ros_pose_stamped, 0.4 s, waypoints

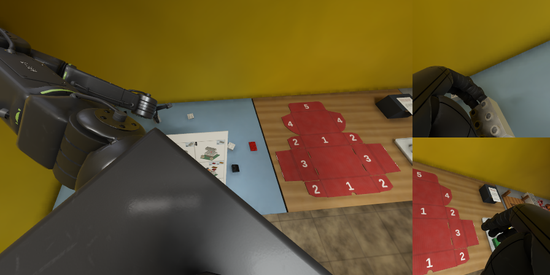R 461 -332 1262, 0 0 -100, 100 0 0, 81, tips 13 -10 103, 18 89 104, 3 90 105, -11 90 102, -24 88 86. L 257 488 946, 1 -1 -100, -34 -94 0, 43, tips 13 -10 105, 20 -65 106, 6 -66 105, -9 -35 47, -18 -35 43. Base. Head 40 61. Camera 102 43 1487, 36 31 -88, 65 -76 0
right_pose: {position: {x: 0.4614, y: -0.3320, z: 1.2623}, orientation: {x: -0.707, y: -0.707, z: 0.000, w: 0.001}}
right_gripper: {position: 0.0806}
right_thumb: {thumb_x: 0.0125, thumb_y: -0.0104, thumb_z: 0.1033}
right_index: {index_x: 0.0177, index_y: 0.0890, index_z: 0.1043}
right_middle: {middle_x: 0.0033, middle_y: 0.0896, middle_z: 0.1053}
right_ring: {ring_x: -0.0105, ring_y: 0.0899, ring_z: 0.1022}
right_little: {little_x: -0.0237, little_y: 0.0878, little_z: 0.0858}
left_pose: {position: {x: 0.2567, y: 0.4879, z: 0.9456}, orientation: {x: 0.985, y: -0.174, z: 0.007, w: 0.001}}
left_gripper: {position: 0.0432}
left_thumb: {thumb_x: 0.0127, thumb_y: -0.0097, thumb_z: 0.1046}
left_index: {index_x: 0.0199, index_y: -0.0652, index_z: 0.1056}
left_middle: {middle_x: 0.0056, middle_y: -0.0657, middle_z: 0.1050}
left_ring: {ring_x: -0.0087, ring_y: -0.0354, ring_z: 0.0470}
left_little: {little_x: -0.0183, little_y: -0.0349, little_z: 0.0430}
base: {forward: 0.0000, left: 0.0000, turn_left: 0.000}
head: {pan: 0.705, tilt: 1.070}

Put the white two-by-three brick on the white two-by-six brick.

right_pose: {position: {x: 0.4614, y: -0.3320, z: 1.2622}, orientation: {x: -0.707, y: -0.707, z: 0.000, w: 0.001}}
left_pose: {position: {x: 0.1371, y: 0.5658, z: 0.9538}, orientation: {x: 0.991, y: 0.131, z: 0.005, w: 0.000}}
left_gripper: {position: 0.0284}
left_thumb: {thumb_x: 0.0136, thumb_y: -0.0221, thumb_z: 0.1035}
left_index: {index_x: 0.0192, index_y: -0.0584, index_z: 0.1046}
left_middle: {middle_x: 0.0054, middle_y: -0.0607, middle_z: 0.1041}
left_ring: {ring_x: -0.0084, ring_y: -0.0351, ring_z: 0.0469}
left_little: {little_x: -0.0179, little_y: -0.0349, little_z: 0.0432}
base: {forward: 0.0000, left: -0.0001, turn_left: 0.000}
head: {pan: 0.704, tilt: 1.069}
